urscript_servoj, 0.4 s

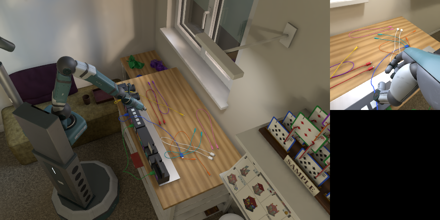R joints 48 12 130 3 60, 410 -336 1025, 53 19 -83, -7 -96 -27, 14, tips 17 27 106, 17 67 107, 6 44 74. Torso joints 671. Base. Camera -615 -969 2351, 61 26 -75, 43 -90 4
servoj([0.8402, 0.2134, 2.2735, 0.0458, 1.0498])
rq_move(218)
set_thumb([0.017, 0.027, 0.106])
set_index([0.017, 0.067, 0.107])
set_middle([0.006, 0.044, 0.074])
set_torso([0.671])
set_base([0.000, 0.000, 0.0000])

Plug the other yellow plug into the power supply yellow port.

servoj([0.8325, 0.2210, 2.2676, 0.0460, 1.0547])
set_thumb([0.018, 0.027, 0.106])
set_index([0.018, 0.067, 0.107])
set_base([0.022, 0.000, -0.0156])
